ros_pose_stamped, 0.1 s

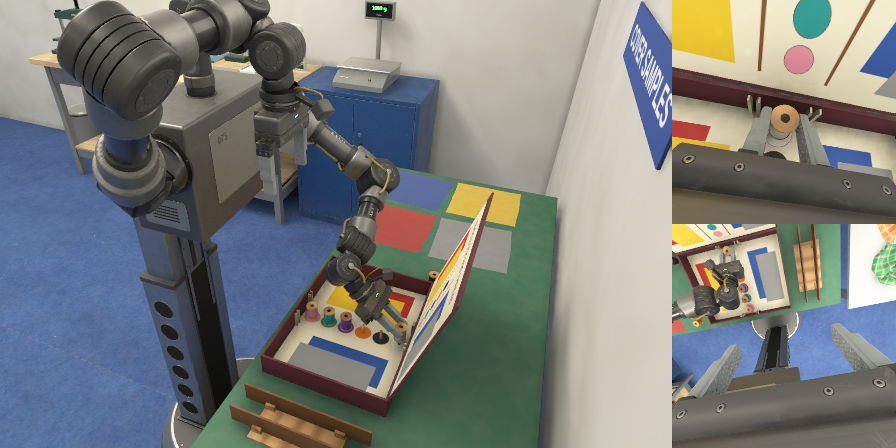R 343 -178 1362, 0 0 -100, 0 -100 0, 110. L 538 13 864, 77 -4 -64, -5 -100 0, 31. Base. Camera 699 -841 1752, -30 77 -56, 93 37 0
right_pose: {position: {x: 0.3427, y: -0.1784, z: 1.3624}, orientation: {x: -1.000, y: 0.001, z: -0.002, w: 0.001}}
right_gripper: {position: 0.1100}
left_pose: {position: {x: 0.5380, y: 0.0131, z: 0.8638}, orientation: {x: 0.906, y: -0.022, z: 0.422, w: 0.011}}
left_gripper: {position: 0.0307}
base: {forward: 0.0000, left: 0.0000, turn_left: 0.000}

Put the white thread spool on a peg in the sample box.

right_pose: {position: {x: 0.3428, y: -0.1782, z: 1.3624}, orientation: {x: -1.000, y: 0.001, z: -0.002, w: 0.002}}
left_pose: {position: {x: 0.5376, y: 0.0129, z: 0.8576}, orientation: {x: 0.906, y: -0.023, z: 0.422, w: 0.011}}
left_gripper: {position: 0.0231}
base: {forward: 0.0002, left: 0.0000, turn_left: 0.000}
